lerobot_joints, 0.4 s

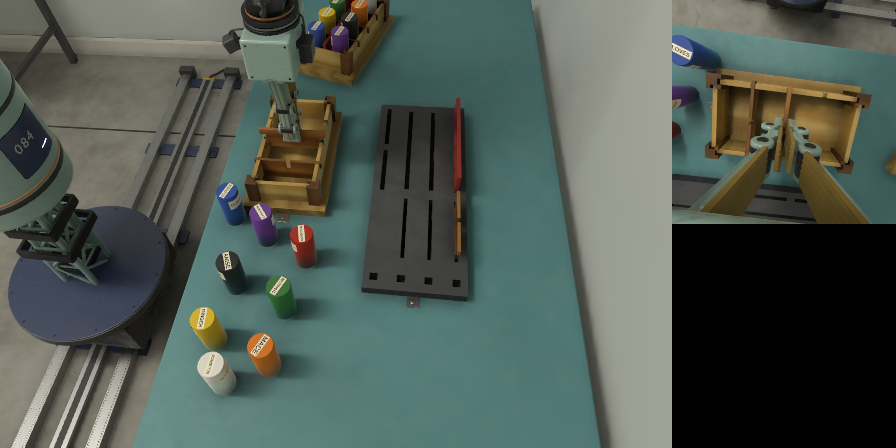R joints -1 40 112 0 27 0, 741 13 75, 0 0 -100, -1 100 0, 4. Torso joints 156. Camera 968 -684 775, -13 56 -82, 99 14 -5
{"j1.pos": -0.9, "j2.pos": 40.4, "j3.pos": 112.4, "j4.pos": 0.4, "j5.pos": 27.0, "j6.pos": 0.3, "grip.pos": 2, "t1.pos": 155.5}

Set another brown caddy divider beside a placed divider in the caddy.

{"j1.pos": -0.9, "j2.pos": 41.1, "j3.pos": 112.6, "j4.pos": 0.3, "j5.pos": 26.0, "j6.pos": 0.4, "grip.pos": 0, "t1.pos": 155.5}
